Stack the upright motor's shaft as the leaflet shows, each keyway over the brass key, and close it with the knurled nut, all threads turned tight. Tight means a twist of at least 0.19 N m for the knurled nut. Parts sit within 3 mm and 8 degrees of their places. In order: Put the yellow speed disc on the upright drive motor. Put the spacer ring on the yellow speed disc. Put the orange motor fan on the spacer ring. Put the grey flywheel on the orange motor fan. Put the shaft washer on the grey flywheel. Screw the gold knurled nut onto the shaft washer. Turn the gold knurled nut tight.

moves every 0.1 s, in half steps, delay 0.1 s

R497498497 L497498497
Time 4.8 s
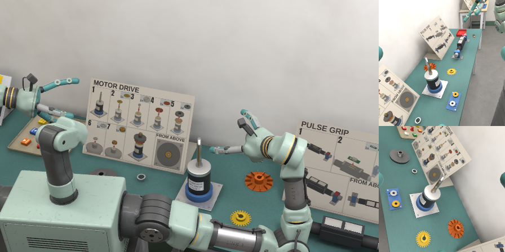C539 R535755554453548574585503552142t500418647i571541647m429541647e566792488 L414742577596527507516466407142t500582647i571459647m429459647e325787576

B501496498
B505486494
R501498498 B510472489
B514458484
B517448480
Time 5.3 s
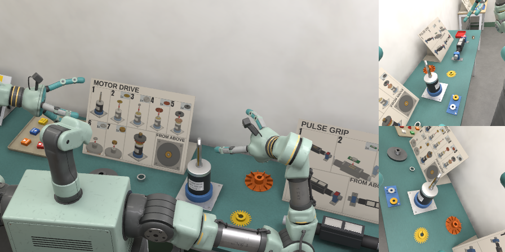C539 R542754553455548575587502550142t500418647i571541647m429541647e571793487 L421742578596527505514466407142t500582647i571459647m429459647e331787579

B518442477
B518442477
B517446478
B515455482
B511467486
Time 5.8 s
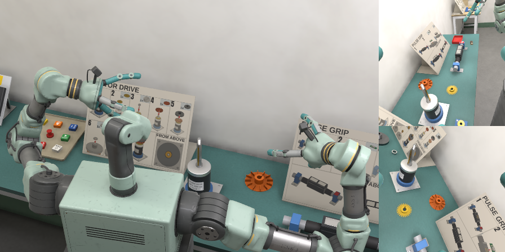C539 R579755549460548578590503543142t500418647i571541647m429541647e599792482 L461742584596528497507466406142t500582647i571459647m429459647e367787591

B506481492
hold
hold
hold
hold
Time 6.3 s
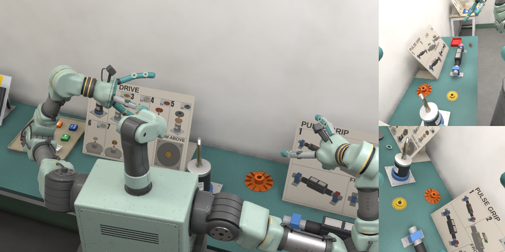C539 R585754548462548579591503542142t500418647i571541647m429541647e609792479 L467742585596527495505466406142t500582647i571459647m429459647e378788594

hold
hold
hold
hold
hold
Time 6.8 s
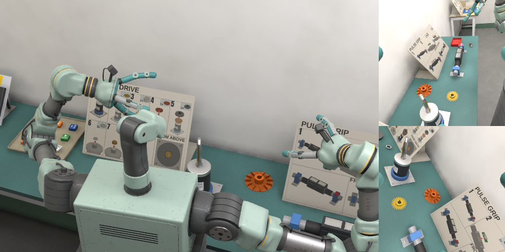C539 R586755548462548579591503542142t500418647i571541647m429541647e609793479 L469742585596528495505466406142t500582647i571459647m429459647e379787594

L494498498
hold
hold
R499510497491504495500t500504500i497498500m503498500 L497506501503496511500t500496500i496502500m504502500
R495524496482508492500t500512500i490494500m510494500 L495514503507494523500t500488500i489506500m511506500
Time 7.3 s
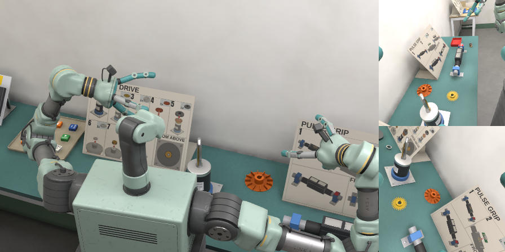C539 R586755548462548579591503542142t500418647i571541647m429541647e609792479 L468742585596527495505466406142t500582647i571459647m429459647e379787594

R493542496468514488500t500512500i490494500m510494500 L491524508513488538500t500488500i490506500m510506500
R493554496462518488500t500509499i491495499m509495499 L490532512517486547500t500491500i491506500m509506500
R493568496455522488500t500506500i491495500m509495500 L491542516518482556500t500494500i491506500m509506500
R492580498455526490500t500505500i490495500m510495500 L492550520519480560500t500495500i490505500m510505500
R492588500456530495500t500505500i490494500m510494500 L491560522518478562500t500495500i490505500m510505500
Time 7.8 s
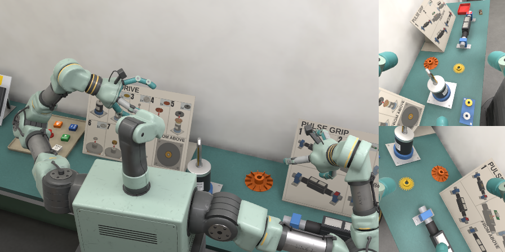C539 R585766547475568569595504530113t500434647i555532647m445532647e610788475 L467750588584554507522479405112t500566647i555469647m445469647e375773595

R492590500458534500500t500507500i490494500m510494500 L488568526519476560500t500493500i490505500m510505500
R491590501463536505500t500508500i490494500m510494500 L485578529516474557500t500492500i490506500m510506500
R489588503465538510500t500508500i490494500m510494500 L484586533515474553500t500492500i490506500m510506500e519450506
R485590508466538515500t500508500i490494500m510494500 L483592534511474545500t500492500i490506500m510506500e523472507
R482588511467542517500t500508500i490494500m510494500 L482594536510476537500t500492500i490506500m510506500e518496508
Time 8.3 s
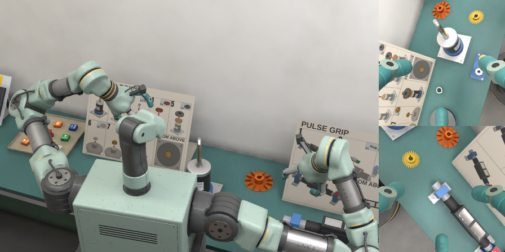C539 R584786547488585551599512503082t500445647i540523647m460523647e610786473 L464767594552581527542504409082t500555647i540477647m460477647e376756596

R476588518470544522500t500509500i489494500m511494500 L482596536506478527500t500491500i489506500m511506500
R471584520472548523500t500511500i491495500m509495500e501510523 L480596536502480520500t500489500i491506500m509506500
R465580525473548525500t500512500i495497500m505497500 L480598536500482513500t500488500i495503500m505503500
R460578527475550526500t500512500i497498500m503498500 L479596535498482506500t500488500i497502500m503502500
R456574532477552526500t500503499i495497498m505497498 L479598533497484501500t500496499i495503498m505503498
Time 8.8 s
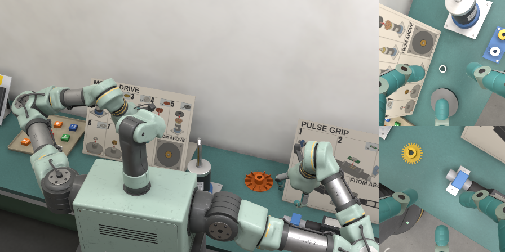C539 R579804551488593534592524468052t500462647i527516647m473516647e610787476 L460787603532588535553514417052t500539647i527484647m473484647e378758597

R451572535479552527500t500513496i481489492m519489492 L479598533497484497500t500487495i481511492m519511492
R449568536482552526500t500503499i497498499m503498499e492548560 L480598531497486495500t500497499i497502499m503502499
R444566537484550524500t500513497i488493495m512493495e482568564 L479598533498486493500t500487497i489506495m511506495
R442564538488550524500t500499502i510506504m490506504 L480598531498486493500t500501503i510494504m490494504
R442562538493548521500 L480598531499486491500t500503502
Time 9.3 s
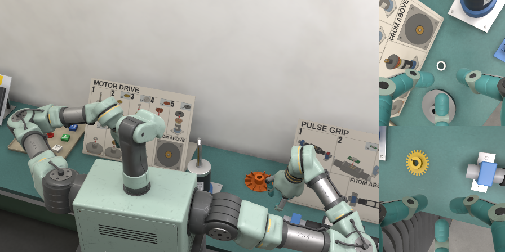C539 R569820559481595526568532434024t500475644i515508642m485508642e609794486 L456808610530588537562511423024t500525644i515491642m485491642e372773594

R442562538498546520500 L478600529500486492500
R443564537500542521500 L478600529501488490500
R448564534504538522500e455580515 L478598529503490490500e473576458
R450562533506534521500e453576502 L478594529501490490500
R459558529509528519500e454568492 L481586528502492492500
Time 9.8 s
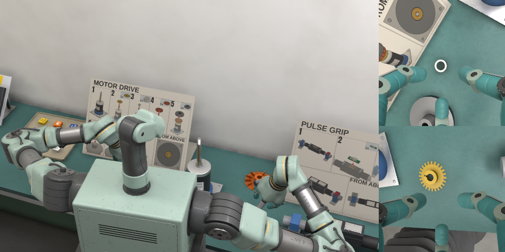C539 R557833567476592531539539416043t500470646i526515647m474515647e601811494 L452829617532586539570507428044t500530647i526485647m474485647e365788586

R465552525509522519500e458558487 L484576524502492492500
R473544519507516517500e468544482 L488564517502496494500
R481536515508512515500e472534483 L490550513502496494500
R487522508 L493528508
R494510505 L495512503
